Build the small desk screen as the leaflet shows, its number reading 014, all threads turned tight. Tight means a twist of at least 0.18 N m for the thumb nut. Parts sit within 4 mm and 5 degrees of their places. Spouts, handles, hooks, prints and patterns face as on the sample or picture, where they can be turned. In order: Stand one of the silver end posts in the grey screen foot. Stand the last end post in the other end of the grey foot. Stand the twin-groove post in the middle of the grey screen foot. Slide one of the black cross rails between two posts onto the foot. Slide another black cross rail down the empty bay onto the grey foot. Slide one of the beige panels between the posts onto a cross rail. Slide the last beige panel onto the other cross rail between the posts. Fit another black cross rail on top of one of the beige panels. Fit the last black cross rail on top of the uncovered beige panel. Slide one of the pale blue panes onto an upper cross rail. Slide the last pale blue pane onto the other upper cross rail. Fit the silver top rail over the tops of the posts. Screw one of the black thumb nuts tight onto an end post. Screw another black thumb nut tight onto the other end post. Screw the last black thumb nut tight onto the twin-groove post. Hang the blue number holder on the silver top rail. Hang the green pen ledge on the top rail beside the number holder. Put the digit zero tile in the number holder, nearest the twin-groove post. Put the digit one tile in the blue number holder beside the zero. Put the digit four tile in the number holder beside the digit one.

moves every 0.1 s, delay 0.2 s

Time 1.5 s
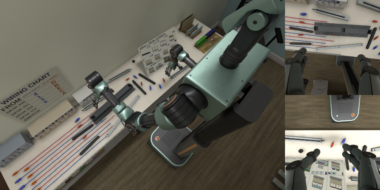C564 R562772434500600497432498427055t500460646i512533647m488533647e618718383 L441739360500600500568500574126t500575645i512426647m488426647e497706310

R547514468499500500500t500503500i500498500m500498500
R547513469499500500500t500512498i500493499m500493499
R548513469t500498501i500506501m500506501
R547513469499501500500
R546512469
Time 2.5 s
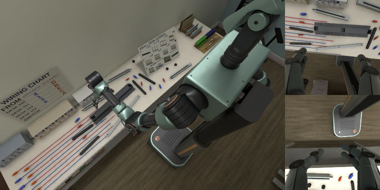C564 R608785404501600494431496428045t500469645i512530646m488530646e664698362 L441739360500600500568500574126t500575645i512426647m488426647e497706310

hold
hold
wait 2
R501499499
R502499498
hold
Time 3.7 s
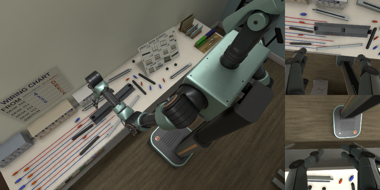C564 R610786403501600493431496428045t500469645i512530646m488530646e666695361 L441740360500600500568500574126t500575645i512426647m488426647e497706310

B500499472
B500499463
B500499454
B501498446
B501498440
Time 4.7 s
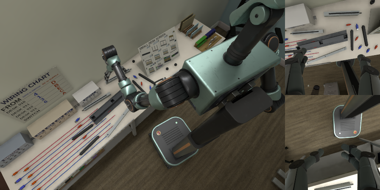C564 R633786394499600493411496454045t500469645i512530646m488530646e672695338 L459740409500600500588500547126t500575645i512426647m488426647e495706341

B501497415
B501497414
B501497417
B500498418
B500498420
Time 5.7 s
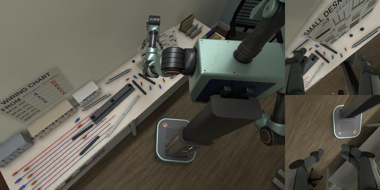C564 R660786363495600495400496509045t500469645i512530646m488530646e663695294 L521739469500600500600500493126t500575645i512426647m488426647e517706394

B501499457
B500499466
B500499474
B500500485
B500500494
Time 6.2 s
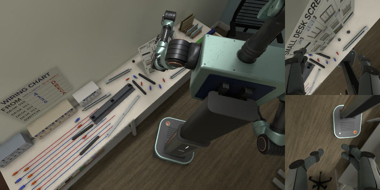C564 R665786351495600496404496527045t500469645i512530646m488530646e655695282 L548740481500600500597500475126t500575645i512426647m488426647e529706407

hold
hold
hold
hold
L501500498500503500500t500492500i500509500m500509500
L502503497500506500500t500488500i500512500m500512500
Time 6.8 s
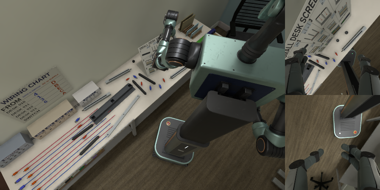C564 R665786350495600496404496529045t500469645i512530646m488530646e654695281 L550740481500600500596500473126t500575645i512426647m488426647e531706409

L503506496501511499500t500489500i500511500m500511500
L504508496501516499500t500491500i500511500m500511500
L505509496501519499500t500493500i500511500m500511500
L506510495501519499500t500494500i500511500m500511500
L506511495502520498500t500494500i500511500m500511500
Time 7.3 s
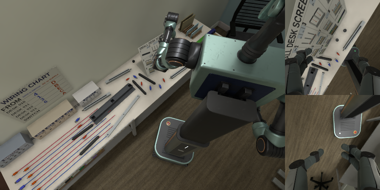C564 R665786350495600496404496529045t500469645i512530646m488530646e654695281 L552742481501600500591499459106t500562646i512440647m488440647e532707407

L506510495502520498500t500494500i500511500m500511500
L505510495502520499500t500493500i500511500m500511500
L505511495502520499500t500492500i500511500m500511500
L505511495502520499500t500491500i500512500m500512500
L506511495502520499500t500491500i500511500m500511500
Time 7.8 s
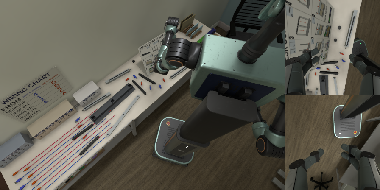C564 R665786350495600496404496529045t500469645i512530646m488530646e654695281 L555749478504600502568499426076t500551646i512458647m488458647e533709403

L506510495502519499500t500491500i500505500m500505500
L506510495502520500500t500491500i500504500m500504500
L505510495502520500500t500489500
L505511495502520499500t500497499i500505499m500505499
L505511495503520499500t500487497i500512497m500512497
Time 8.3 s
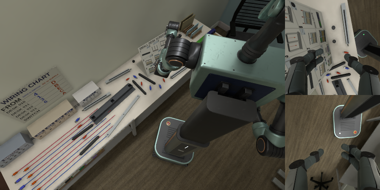C564 R665786350495600496404496529045t500469645i512530646m488530646e654695281 L558755476506600504537502407052t500538646i512469647m488469647e534711399

L506510495503520499500t500496499i500503499m500503499
L506510495503520500500t500488498i500506499m500506499
L505511495503519500500t500502501i500494501m500494501
L505511495503520500500
L506511495503520500500
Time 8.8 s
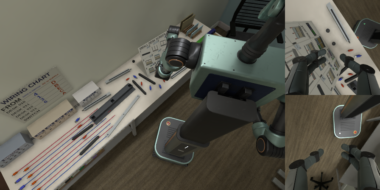C564 R665786350495600496404496529045t500469645i512530646m488530646e654695281 L561761474509599506502506400032t500526644i512477645m488477645e536713395

L506510496503520500500
L505510495503519500500
L505510496503519500500
L505511495503520500500
L505511495504520500500
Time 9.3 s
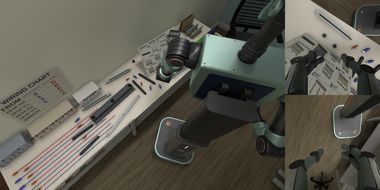C564 R665786350495600496404496529045t500469645i512530646m488530646e654695281 L564767472511599508466511407042t500530645i512471646m488471646e537714392

L505510495504519500500
L503505497502511500500
hold
hold
L500499500500500500500
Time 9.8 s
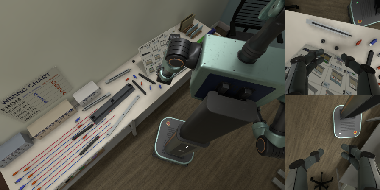C564 R665786350495600496404496529045t500469645i512530646m488530646e654695281 L567771471513599509441515420042t500530645i512471646m488471646e538715389

L500500499500502500500
L502504497502508500500
L504508496503515501500
L506511495504519501500
L506511495504520500500
L505511495504520500500
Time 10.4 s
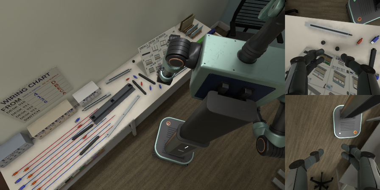C564 R665786350495600496404496529045t500469645i512530646m488530646e654695281 L567773470514599510433516428042t500530645i512471646m488471646e539715388

L505510496504520501500
L506510496504519501500
L506511495505519501500
L505511495505519501500
L505511495505520501500
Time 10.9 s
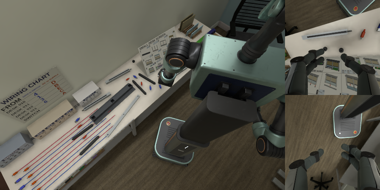C564 R665786350495600496404496529045t500469645i512530646m488530646e654695281 L570779469516598511413519455042t500530645i512471646m488471646e541716385

L505510496505520501500
L505510496505519501500
L505510496504519501500
L506511495504519501500
L506511495505519501500
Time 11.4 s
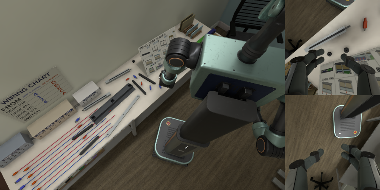C564 R665786350495600496404496529045t500469645i512530646m488530646e654695281 L574785466519597514402520493042t500530645i512471646m488471646e542717383

L506511495506519501500
L505511495506520502500
L505510496505520502500
L505511496505519502500
L506510496506519501500
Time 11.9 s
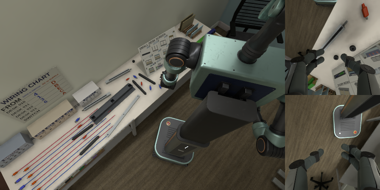C564 R665786350495600496404496529045t500469645i512530646m488530646e654695281 L577791464521597515406516529042t500530645i512471646m488471646e544717381

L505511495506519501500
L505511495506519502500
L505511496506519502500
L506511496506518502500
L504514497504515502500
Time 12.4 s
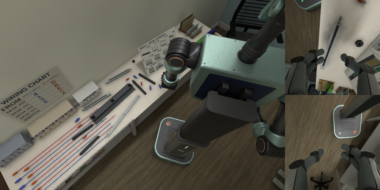C564 R665786350495600496404496529045t500469645i512530646m488530646e654695281 L580798462524596517421509561042t500530645i512471646m488471646e545717380

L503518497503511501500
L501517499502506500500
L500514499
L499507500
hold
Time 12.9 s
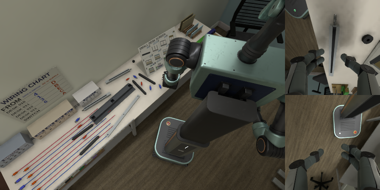C564 R665786350495600496404496529045t500469645i512530646m488530646e654695281 L582806461526595517438502578042t500530645i512471646m488471646e547717382

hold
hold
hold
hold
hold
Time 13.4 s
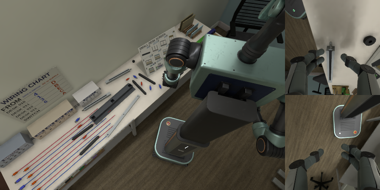C564 R665786350495600496404496529045t500469645i512530646m488530646e654695281 L582808461526595518438502579042t500530645i512471646m488471646e547716383

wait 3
L500499499
hold
L500499499
hold
hold
L506498504
L515497509
L526497516
L533498520
L528500517
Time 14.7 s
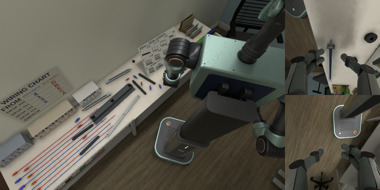C564 R665786350495600496404496529045t500469645i512530646m488530646e654695281 L585807463526595518438502578042t500530645i512471646m488471646e549716385

L519502511
L508502505
hold
hold
hold
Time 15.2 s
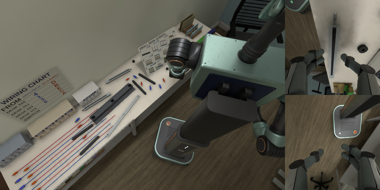C564 R665786350495600496404496529045t500469645i512530646m488530646e654695281 L597808470526595517438502578042t500530645i512471646m488471646e558711396

hold
hold
hold
L499502500t500498500i500501500m500501500
L499506499t500490498i500506499m500506499
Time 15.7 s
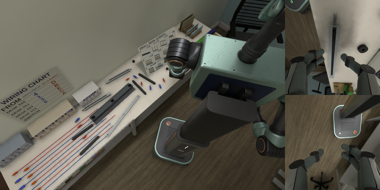C564 R665786350495600496404496529045t500469645i512530646m488530646e654695281 L596808470526595517438502578042t500530645i512471646m488471646e558711396

L499511500t500498500i500501500m500501500
L500514500t500490498i500508499m500508499
L500512500t500503501i500500501m500500501
L499507499t500498501i500502501m500502501
L499503499t500498501i500503501m500503501
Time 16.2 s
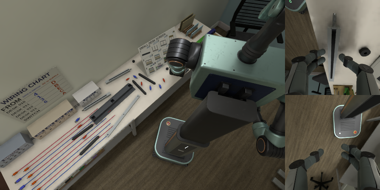C564 R665786350495600496404496529045t500469645i512530646m488530646e654695281 L596812470526595518438502578033t500524645i512475646m488475646e558709401

L499502498
Lt500495500i500505500m500505500
Lt500496500i500505500m500505500
Lt500501500i500505500m500505500
Li500502500m500501500
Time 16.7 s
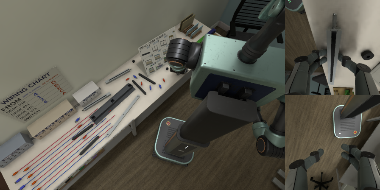C564 R665786350495600496404496529045t500469645i512530646m488530646e654695281 L596815470526595518438502578025t500521645i512479647m488479647e559708404

Lt500487495i500509497m500509497
L499500500t500474488i500517493m500517493
Lt500466482i500524490m500524489
Lt500469483i500524490m500525489
Lt500474488i500521492m500521491
L500496500t500479490i500517493m500518492
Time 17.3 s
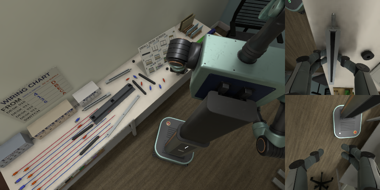C564 R665786350495600496404496529045t500469645i512530646m488530646e654695281 L596815470526595517438502578018t500517644i512482646m488482646e559708404

L500492500
L499482499
L496472497
L487467492501499500500t500477489i500519493m500520492
L475467486t500474487i500521492m500522491
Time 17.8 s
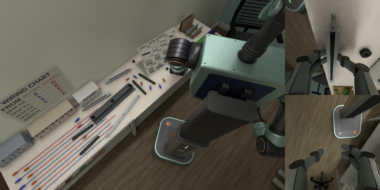C564 R665786350495600496404496529045t500469645i512530646m488530646e654695281 L596812471525595517438502578018t500517644i512482646m488482646e558710400

L463474479t500471485i500523490m500524489
L457480475t500470483i500525489m500526488
L453484471499500500500
L452484471498500501500t500470484
L453484472496500504500
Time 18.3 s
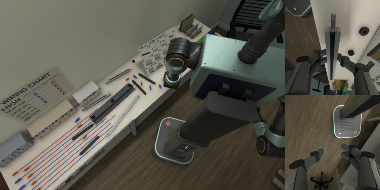C564 R665786350495600496404496529045t500469645i512530646m488530646e654695281 L585798464525595518437502578018t500517644i512482646m488482646e547717379

L454483473493500506500
L453483472490499509500
L455484473488499510500
L454484473488498511500
L453484473488498512500
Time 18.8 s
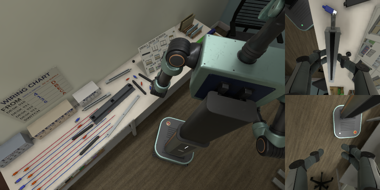C564 R665786350495600496404496529045t500469645i512530646m488530646e654695281 L557789447517598508437504577018t500517644i512482646m488482646e527716367

L453484473488499512500
L453484473488499511500
L454484473488499511500
L454484473488499512500
L454484472488499512500
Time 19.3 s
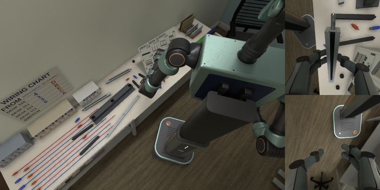C564 R665786350495600496404496529045t500469645i512530646m488530646e654695281 L535782433498599489434507575018t500517644i512482646m488482646e510711365

L454485472488499512500
L454485473488499512500
L454484473488499513500
L454484472489499513500
L455485472489499512500
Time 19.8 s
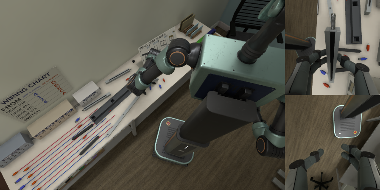C564 R665786350495600496404496529045t500469645i512530646m488530646e654695281 L508773416476591466431509571018t500517644i512482646m488482646e494701364

L455486471489499512500
L455486470490499512500
L455486470490499512500
L456486471490499512500
L456486470490500512500
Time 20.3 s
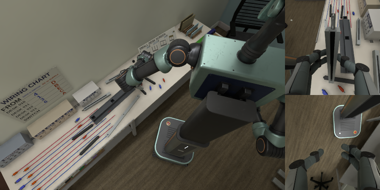C564 R665786350495600496404496529045t500469645i512530646m488530646e654695281 L483765400459575448427507568018t500517644i512482646m488482646e480688364

L454486469489500512500
L455486469490500512500
L455486469490500512500
L455487470490500512500
L455488469491500512500
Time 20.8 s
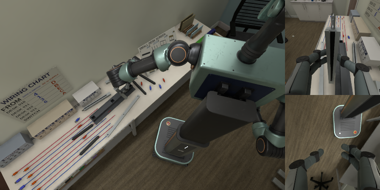C564 R665786350495600496404496529045t500469645i512530646m488530646e654695281 L459758384445554436426504567018t500517644i512482646m488482646e472676363

L455491469493500510500
L453494469494500507500
L453497470496500504500
L454500471
L454501471
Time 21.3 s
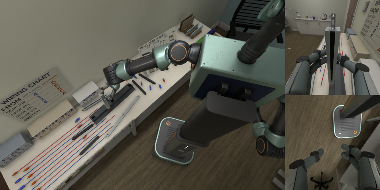C564 R665786350495600496404496529045t500469645i512530646m488530646e654695281 L434753367438533429425501566018t500517644i512482646m488482646e469670361

L456502473
L465504479
L477507485
L490509493
L498510498
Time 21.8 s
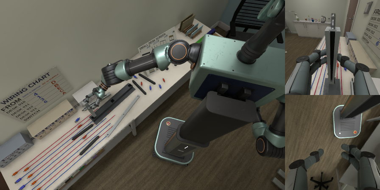C564 R665786349495600496404496529045t500469645i512530646m488530646e654695281 L410754352438531428425501566018t500517644i512482646m488482646e468668359

L502508501
L503505501
hold
hold
L501499500
